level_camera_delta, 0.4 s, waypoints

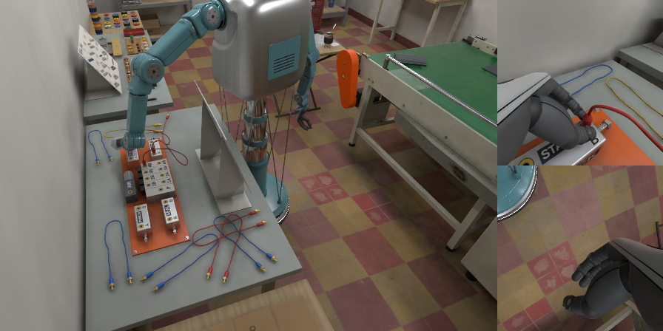R 389 1191 1691, 60 70 -39, -37 67 64, 25, tips 15 27 124, 21 67 125, 4 67 126. L -527 930 1174, 4 70 72, 99 -10 4, 5, tips 16 -32 124, 16 -60 125, 6 -44 64. Base. Camera 1795, 1 67 75, 100 -2 0

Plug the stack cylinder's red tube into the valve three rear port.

R500500500500500500501t500500500i500500500m500500499 L498472477500500500508t499506500i499493499m500502507 B500500500
